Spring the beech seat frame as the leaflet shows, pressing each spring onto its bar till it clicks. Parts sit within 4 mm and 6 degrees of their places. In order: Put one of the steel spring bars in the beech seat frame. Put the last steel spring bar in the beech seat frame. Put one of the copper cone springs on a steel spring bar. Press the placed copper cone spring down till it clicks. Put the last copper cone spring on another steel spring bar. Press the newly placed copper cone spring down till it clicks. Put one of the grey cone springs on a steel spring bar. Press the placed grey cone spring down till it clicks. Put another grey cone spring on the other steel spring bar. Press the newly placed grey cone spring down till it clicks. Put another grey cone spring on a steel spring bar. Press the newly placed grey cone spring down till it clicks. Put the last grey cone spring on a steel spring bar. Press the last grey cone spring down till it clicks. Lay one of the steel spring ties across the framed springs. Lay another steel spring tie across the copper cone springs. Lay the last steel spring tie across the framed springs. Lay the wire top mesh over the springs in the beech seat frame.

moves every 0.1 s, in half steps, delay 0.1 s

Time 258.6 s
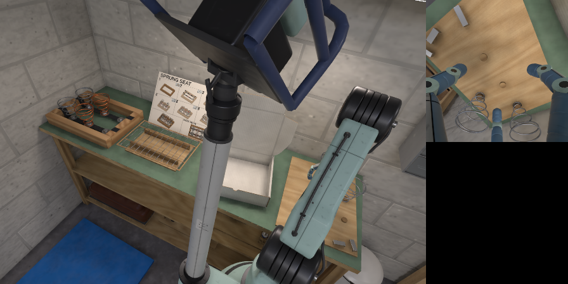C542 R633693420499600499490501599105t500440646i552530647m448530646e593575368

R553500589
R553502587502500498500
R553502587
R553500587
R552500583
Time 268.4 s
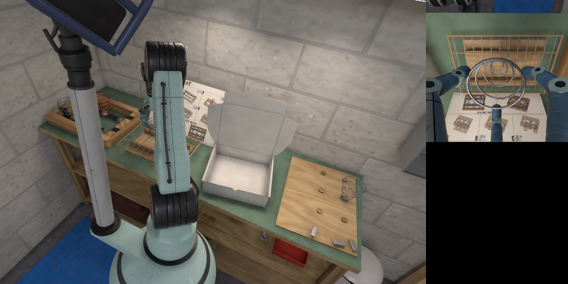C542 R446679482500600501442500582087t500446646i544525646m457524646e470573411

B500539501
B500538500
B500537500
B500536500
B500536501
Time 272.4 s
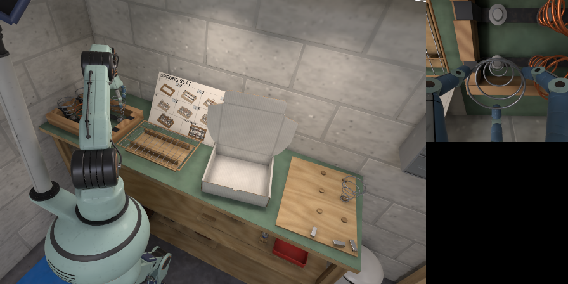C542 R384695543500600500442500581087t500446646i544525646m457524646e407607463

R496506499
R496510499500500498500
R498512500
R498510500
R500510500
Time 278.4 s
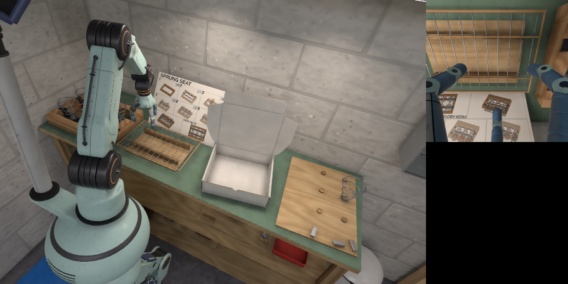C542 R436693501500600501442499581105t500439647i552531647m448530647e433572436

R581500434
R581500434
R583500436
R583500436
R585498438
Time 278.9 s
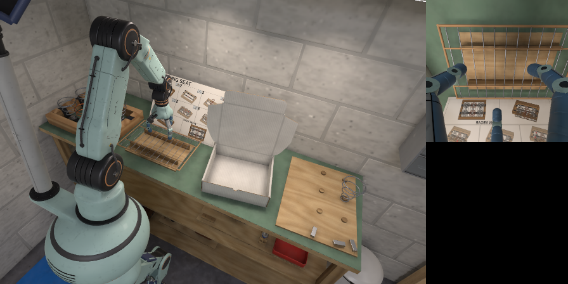C542 R459693483499600500442499581105t500439647i552531647m448530647e441567426

R586500443
R588500445
R590500445
R592500446
R591500450
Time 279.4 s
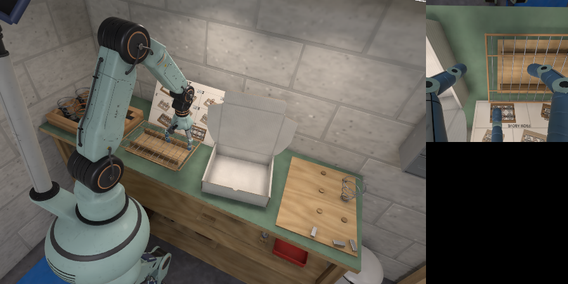C542 R483692467499600500442499581105t500439647i552531647m448530647e449565419

R590500453
R594500456
R594500456
R596500456
R594502458
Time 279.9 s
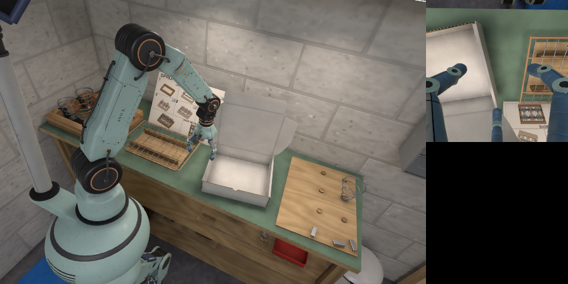C542 R508692454499600500442499581105t500439647i552531647m448530647e460568417

R589502461
R583500464
R563500471
R539500482
R517500493
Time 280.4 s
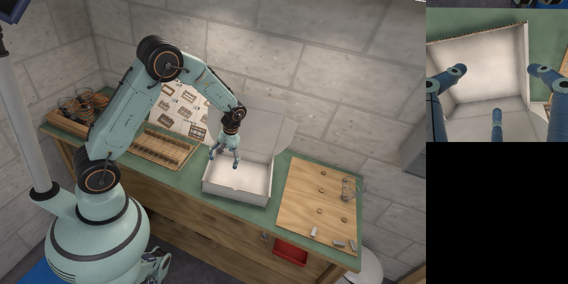C542 R531692444500600500442500581105t500439647i552531647m448530647e472573414

hold
R500500500
R500500500500500500500
hold
B500498500
B500496500
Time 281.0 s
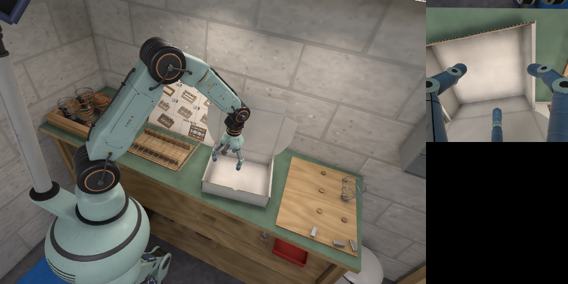C542 R533692443500600500442500581105t500439647i552531647m448530647e474574414

B500493500
B500491500
B500488500
B500485500
B500482501
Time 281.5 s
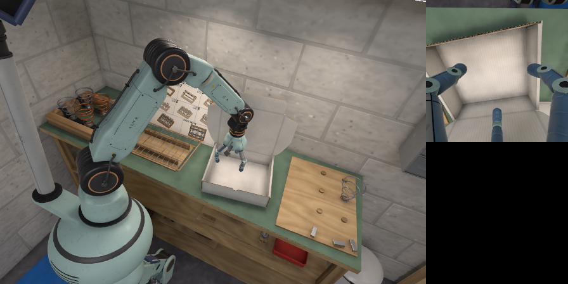C542 R538692441500600500442500581105t500439647i552531647m448530647e479574412

B500480501
B499478500
B499476500
B500473501
B500471501
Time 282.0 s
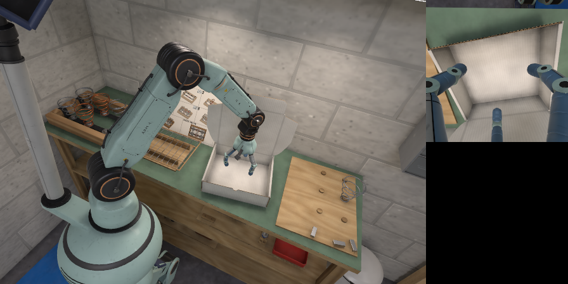C542 R547692437500600500442500581105t500439647i552531647m448530647e487574408

B500469500
B500468500
B500466501
B499465501
B499464501
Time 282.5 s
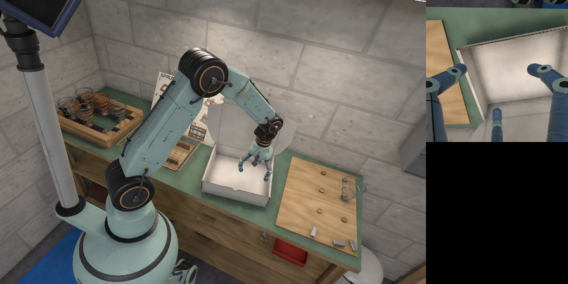C542 R562692430500600500442500581105t500439647i552531647m448530647e503574401

B500463500
B500461500
B500461501
B500461501
B499461501
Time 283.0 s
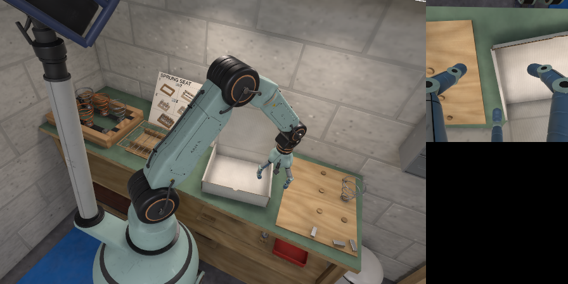C542 R583693420500600500441500581105t500439647i552531647m448530647e525574390

B499460501
B500460501
B500461500
B500462500
B499463501
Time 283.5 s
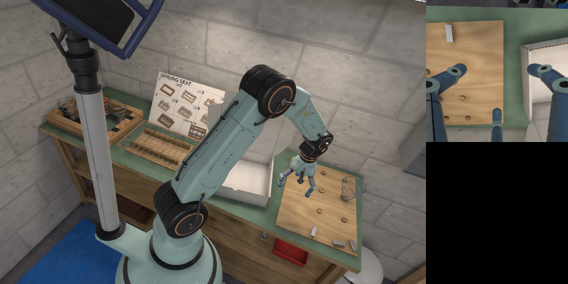C542 R601693412500600500441500581105t500439647i552531647m448530647e541574383

B499463501
B500464501
B500465500
B500467500
B500468500
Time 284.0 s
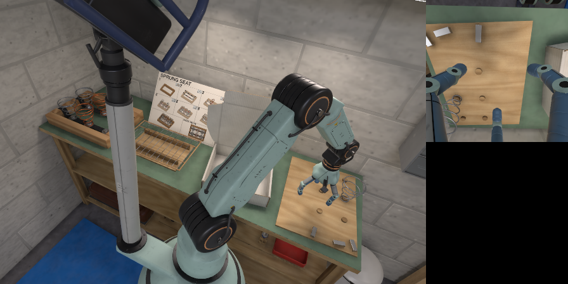C542 R619693404500600500441500581105t500439647i552531647m448530647e559574375

B500470501
B499472501
B499475501
B500477500
B500479500
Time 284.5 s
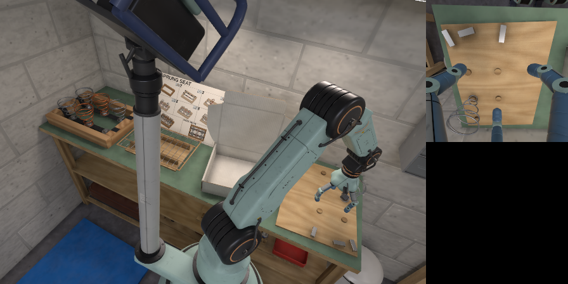C542 R633693398500600500441500581105t500439647i552531647m448530647e573574368

B500481500
B500484500
B500486500
B500489501
B500491501
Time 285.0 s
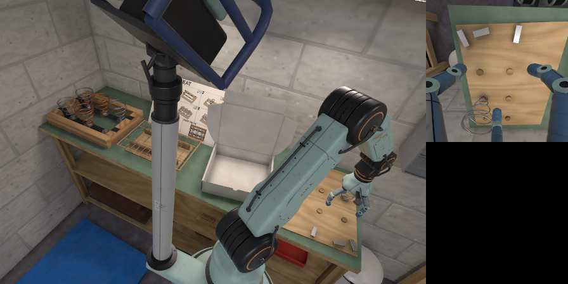C542 R642693394500600500441500581105t500439647i552531647m448530647e582574364

B500494500
hold
hold
hold
hold
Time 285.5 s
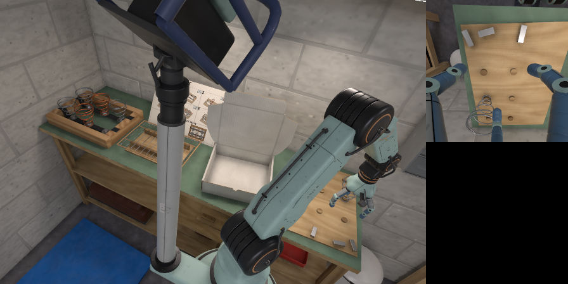C542 R644692393500600500441500581105t500439647i552531647m448530647e585574363

hold
R512500514
R527500533
R544502554
R558502570
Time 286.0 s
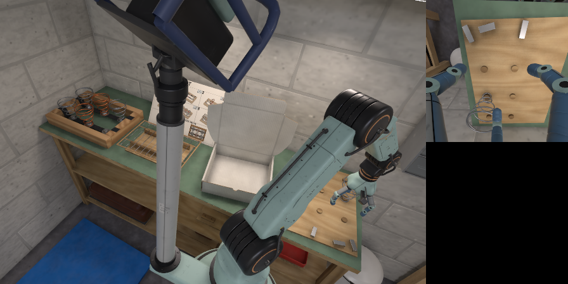C542 R647692396500600500441500580105t500439647i552531647m448530647e587576365

R566502579
R568500582
R566502579
R562502572
R546504554
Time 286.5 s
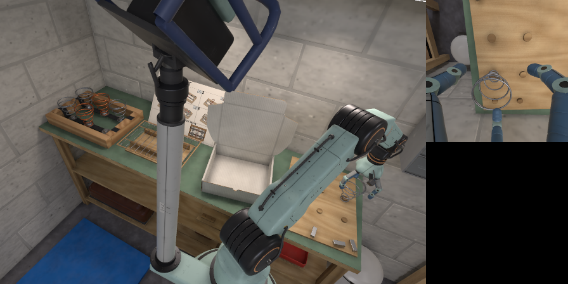C542 R664692417499600500441500580105t500439647i552531647m448530647e598593375

R529506535
R512504516
hold
R500500500
hold
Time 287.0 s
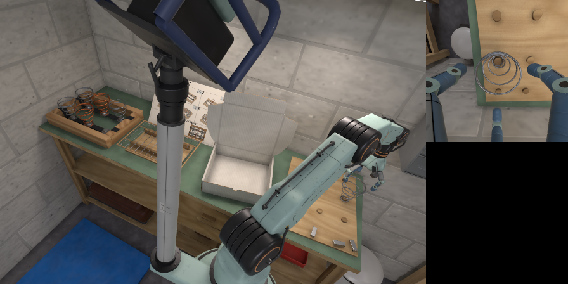C542 R671693425500600500441500580105t500439647i552531647m448530647e603604379

R500502500
R498510500
R496520501
R496530501
R496534501
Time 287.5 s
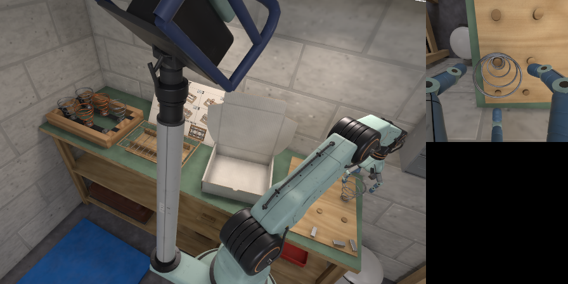C542 R670697426500600500441500580105t500439647i552531647m448530647e603605379

R498530502
R500524500
R500514500
hold
hold
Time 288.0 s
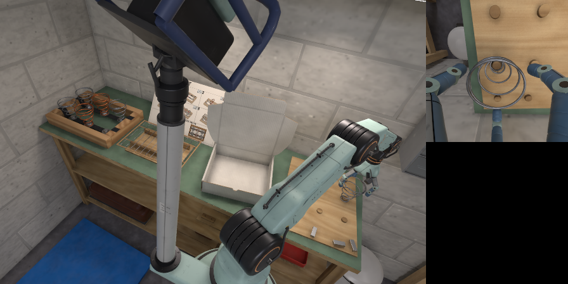C542 R670703426500600500441500580105t500439647i552531647m448530647e604607380

hold
R500498498
Rt500507500i495497500m505497500
Ri490494500m509494500
R500498500
Rt500502500i496497500m504498500
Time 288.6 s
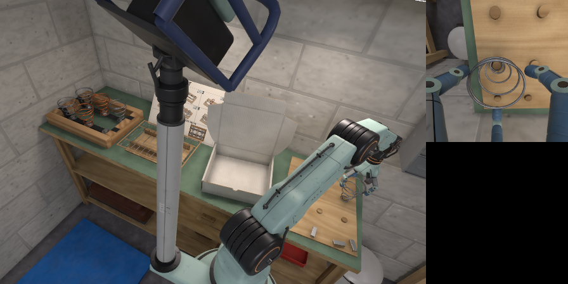C542 R670702426500600500441500580093t500445647i547527646m453527647e604606380

Rt500497500m500501500
Rt500499500i496498500m504498500
Ri495497500m505497500
Rt500503500i494497500m506496500
R500498500t500504500
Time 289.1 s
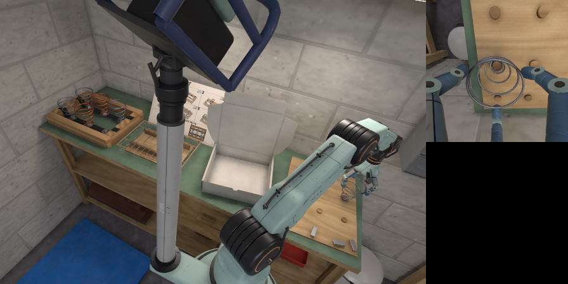C542 R670702426500600500441500580089t500443647i543525647m456525647e604606380

R500484500
R500464500
R502436500m505498499
R500416500
R496402499i495497500
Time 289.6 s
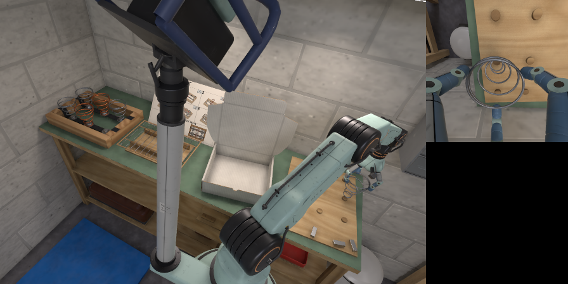C542 R670692426500600500441500580088t500444647i543525647m457525647e602603379

R490400500
R467406505498498500500
R438422506498496500500
R414450509500492502500
R399476508500490502500
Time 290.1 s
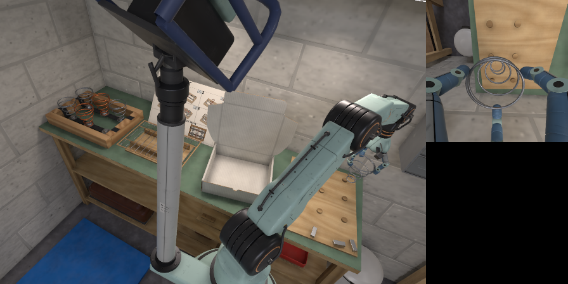C542 R660668426501600500439500579087t500444647i543524647m457525646e594589376

R395492510500492502500
R393498510500492500500
R393500510500492500500
R393498510500490502500
R393498510500490502500
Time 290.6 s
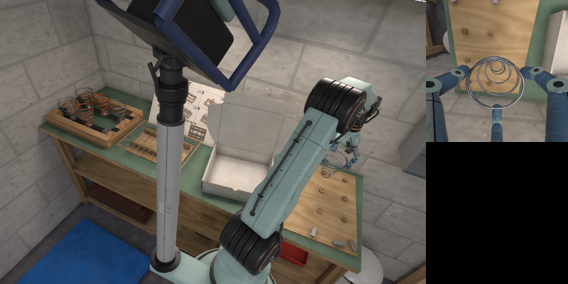C542 R631667429501600500433500574087t500444647i543524647m457525646e575573372

R393498510500492502500
R393498510500492502500
R393500510500490502500
R395500510500490502500
R393498512500492502500
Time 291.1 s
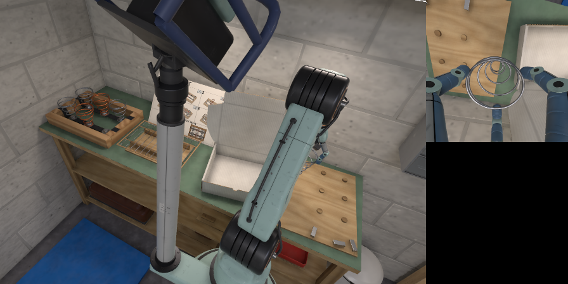C542 R602667431501600500426500568087t500444647i543524647m457525646e561565367

R393498512500492502500
R395500510500492502500
R395500512500492502500i496497499m504497500
R395502514500490502500
R394504518500490502500
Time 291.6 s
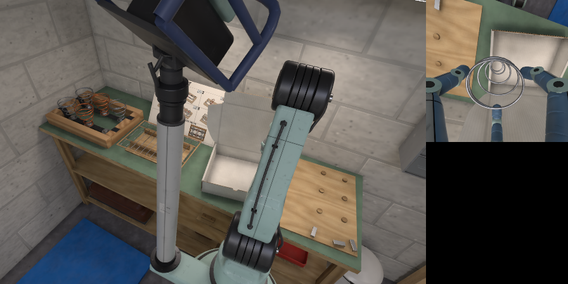C542 R572667434500600500421501562087t500444647i543524647m457525646e550561363

R398506520500492502500
R397508524502492502500
R396512528502492502500
R400514531500490502500
R400516533500490502500
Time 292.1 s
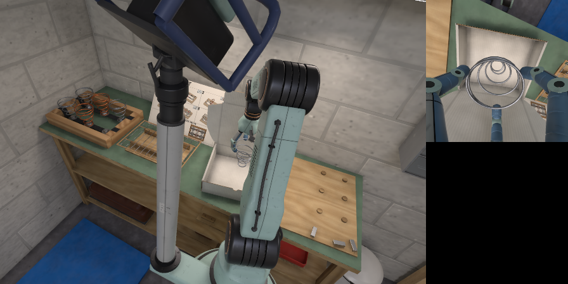C542 R544669439500600500416500555087t500444647i543524646m457524646e543561365

R401518537502492500500
R403520539502492500500
R404524542500490502500
R406524544500490502500
R406526546502492502500
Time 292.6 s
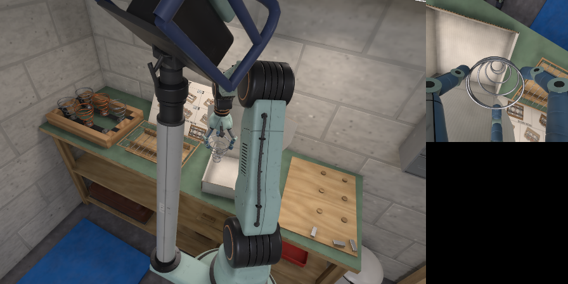C542 R514675451501600499411501546087t500444647i543524646m457524646e533568379

R408526546502492502500
R414524543500492502500
R419524542500492502500
R438518531502494502500
R460510520
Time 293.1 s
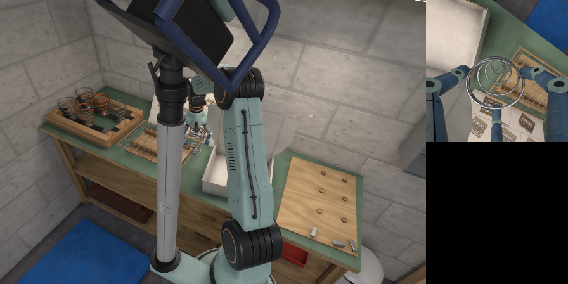C542 R492682461500600499408501540087t500444647i543524646m457524647e521579391

R482504509502498500500
hold
hold
R500498500
hold
B500502500
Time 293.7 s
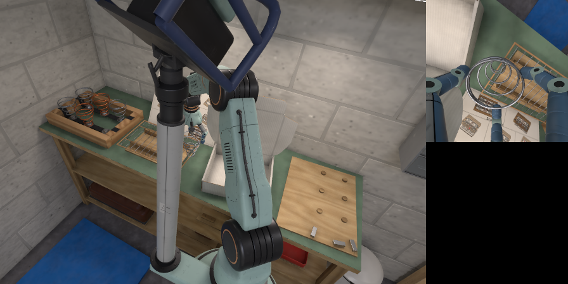C542 R490682462500600500408500539087t500444647i543524646m457524646e520580392

B500504500
B500507500
B500510500
B500513500
B500515500
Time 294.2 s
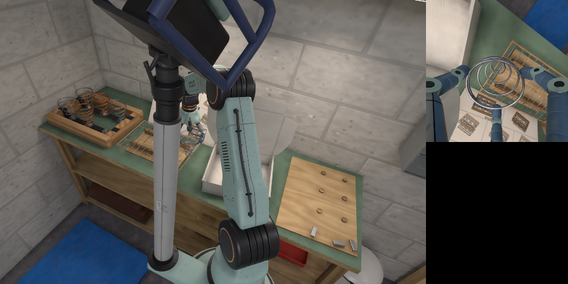C542 R487682463500600500408500539087t500444647i543524646m457524646e517580393

B500518500
B500520500
B499523500
B499525500
B500528500
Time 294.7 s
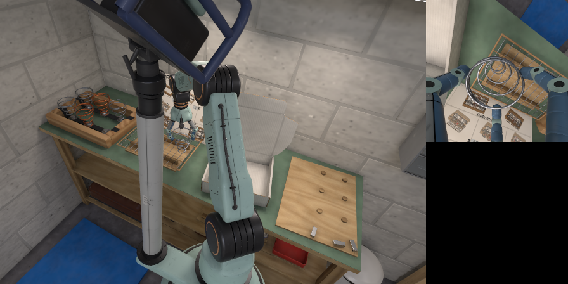C542 R478682468500600500408500539087t500444647i543524646m457524646e508580397

B500530500
B500531500
B500533500
B499534500
B499536501
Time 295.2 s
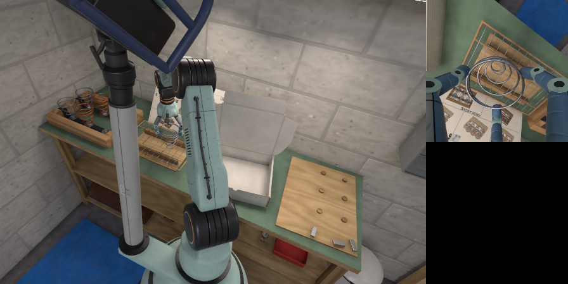C542 R463682474500600500408500539087t500444647i543524646m457524646e493580404

B500537501
B500538500
B499538500
B499540500
B500540500
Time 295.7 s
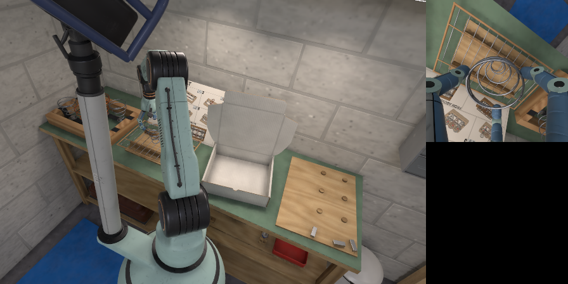C542 R444682482500600500408500539087t500444647i543524646m457524646e474580411

B500540500
B500540500
B499539500
B499538500
B500537500
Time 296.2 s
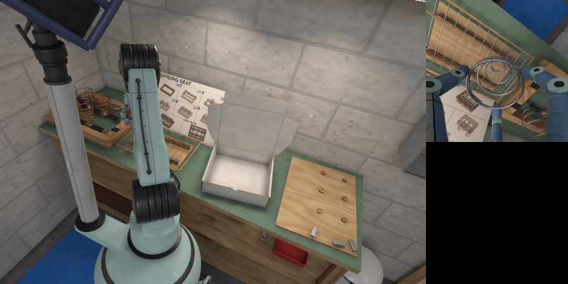C542 R422682491500600500408500539087t500444647i543524646m457524646e450580422

B500537500
B500536500
B499535500
B499533500
B500532500
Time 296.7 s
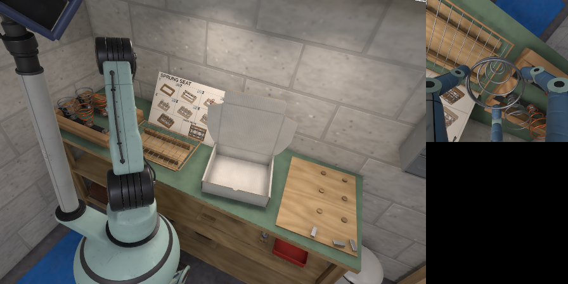C542 R403682499500600500408500539087t500444647i543524646m457524646e432580429

B500529501
B500527501
B500526500
B500524500
B499521500
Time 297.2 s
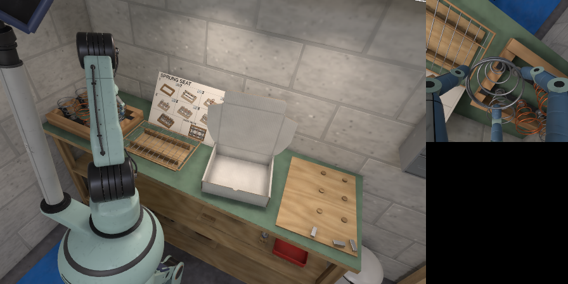C542 R391682505500600500408500539087t500444647i543524646m457524646e421580434

B499518500
B500516500
B500513500
B500510500
B500507500
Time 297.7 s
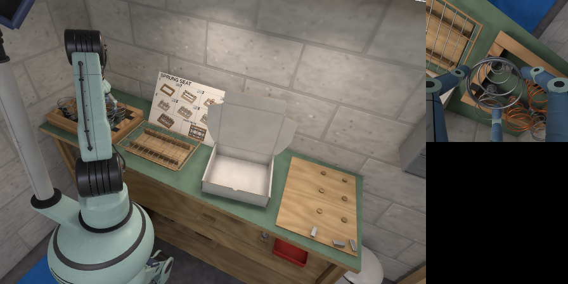C542 R382682508500600500408500539087t500444647i543524646m457524646e412580438

B500505500
hold
hold
hold
R491512507
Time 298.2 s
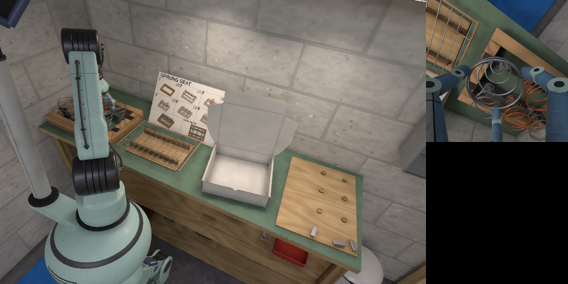C542 R380682509500600500408500539087t500444647i543524646m457524646e410580439

R479526515
R468542523
R463550527
R473546520
R486534510
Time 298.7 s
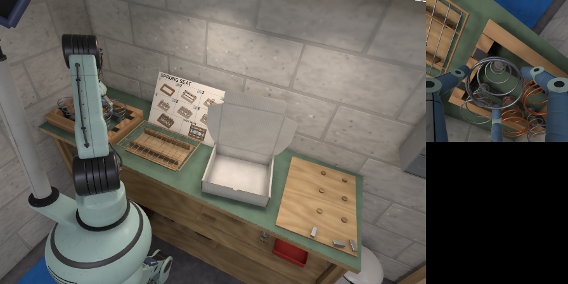C542 R373692514500600499408501539087t500444647i543524646m457524646e405589446

R496518501
hold
hold
hold
R497502504
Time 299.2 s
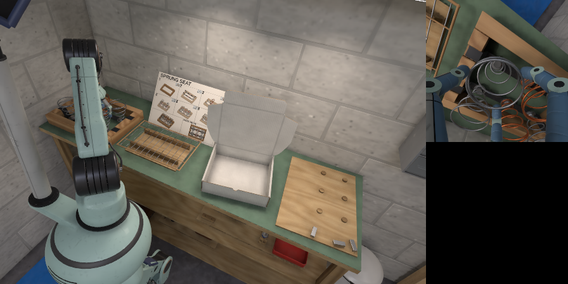C542 R372695515500600500408500539087t500444647i543524646m457524647e404590447

R495506503498500498500
R493508503
R493508503498500498500
R498508502498500498500
R500510502
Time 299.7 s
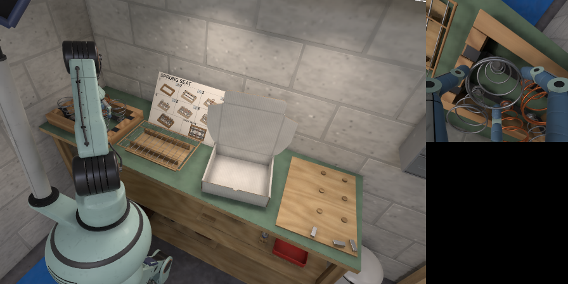C542 R370697516502600498408503539087t500444647i543524646m457524646e403593448

R500510500
R500510500
hold
R500502500
hold
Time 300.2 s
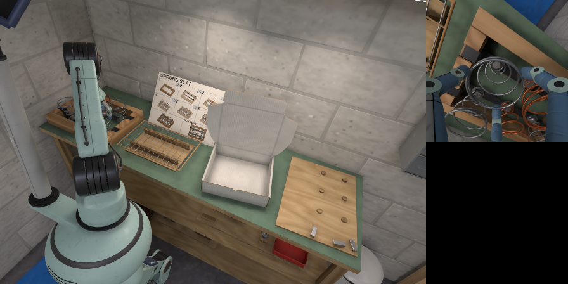C542 R370699516502600498408503539087t500444647i543524646m457524647e402594449

hold
R500502500
R500506500t500502500i497499500m503498500
R502504498t500501500i499500500m501499500
R504500499502500502500t500499500i501501500m499501500
R505500497503500505500t500497500i503501500m497502500
R505498497t500495500i504502500m496503500
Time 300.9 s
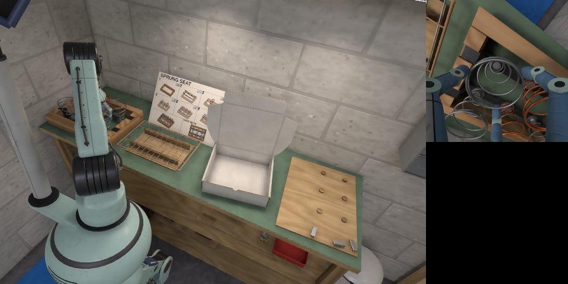C542 R371700516501600499408501539090t500443647i544525646m455525647e403593449

R504490499i508505500m493504500
R502480500t500504500i502502500m499501500
R500476500t500506500
R500476500
R500486500
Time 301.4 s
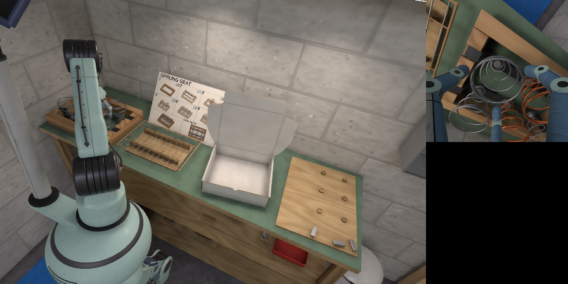C542 R371696515500600500408500539095t500444647i548527646m452528647e404591447

Rt500501500
hold
Rt500509500i495498500m504498500
Rt500504500
Rt500503500i495497500m504497500
Rt500503500i496497500m504497500
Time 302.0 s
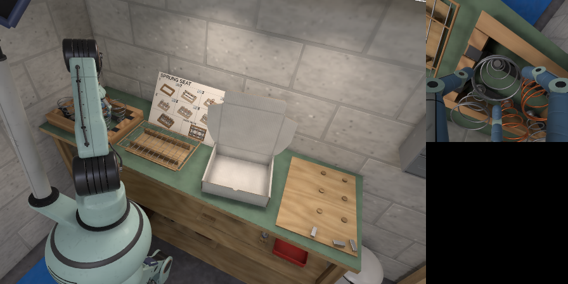C542 R371695515500600500408500539085t500451647i544526646m456526647e404590447

Rt500501500i499499500m501499500
Rt500504500i496497500m505498500
Rt500502500i498499500m502499500
Rt500504500i495497500m505497500
Rt500501500i499500500m501500500
hold
Rt500499500i501501500
Rm499500500
hold
R500504500
R500512502
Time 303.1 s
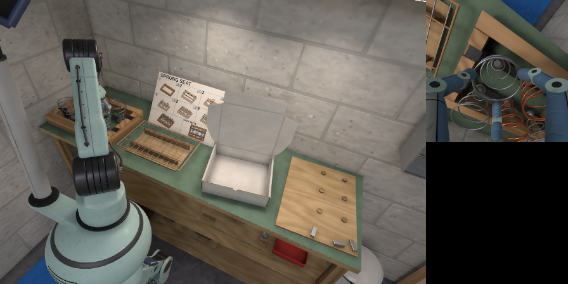C542 R371695515500600500408500539075t500454647i539523646m461523647e404590447

R500516502502500502500
R500518500
R500518498500500500500
R500524498
R500526500
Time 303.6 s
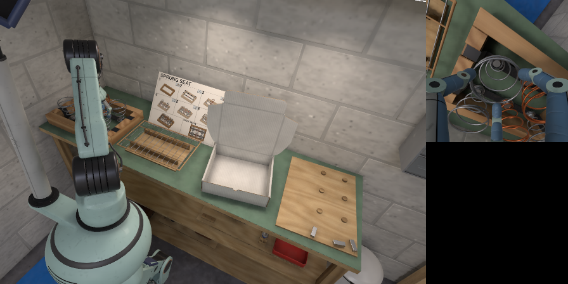C542 R371697516499600501408499539076t500454647i540523646m460523646e404591447

Ri500500501
hold
Ri500500502
hold
R502514498
R502496498m500501501
R513482492498502498500t500501500i499499500m502499500
R535474481500508498500t500505499i494496499m507496499
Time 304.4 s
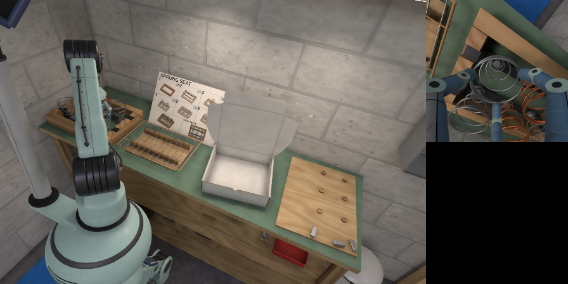C542 R371697515499600500408499539076t500454647i539523647m460523646e404591447

R560478467500514500500t500509498i489493497m511493498
R580492456500520500500t500504500i497498500m503498500
R593502450500522500500t500502500i497498500m503498500
R597504446500524500500t500498501i503502501m497502501
R596504446498524500500
